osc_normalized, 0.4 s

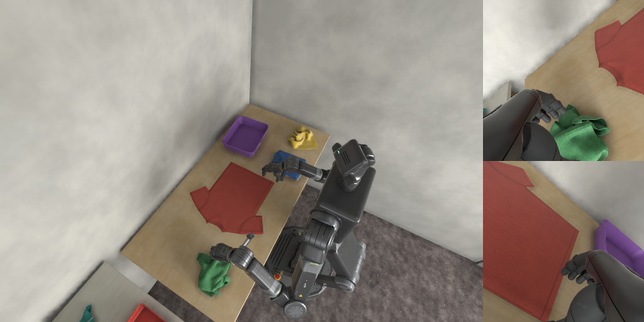R 365 -147 88, 0 0 -100, 100 0 0, 72, tips 15 3 124, 21 90 125, 4 91 125, -12 91 122, -28 93 108. L 338 406 165, 0 0 -100, -100 0 0, 73, tips 15 -3 124, 21 -90 125, 4 -91 125, -12 -91 122, -27 -93 108. Base. Camera 90 674 1383, 30 -52 -80, -86 -51 0

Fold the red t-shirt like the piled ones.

[-0.002, -0.001, -0.028, 0.000, 0.000, 0.000, 0.05, 0.000, 0.059, 0.000, 0.000, -0.036, -0.001, 0.000, -0.023, 0.000, 0.000, -0.050, 0.000, 0.001, -0.049, -0.001, -0.068, -0.340, -0.070, 0.000, 0.000, 0.000, 0.05, 0.000, -0.069, -0.001, 0.000, 0.036, -0.001, 0.000, 0.030, 0.000, 0.000, 0.048, 0.000, -0.003, 0.058, 0.002, 0.000, 0.000, 0.000]
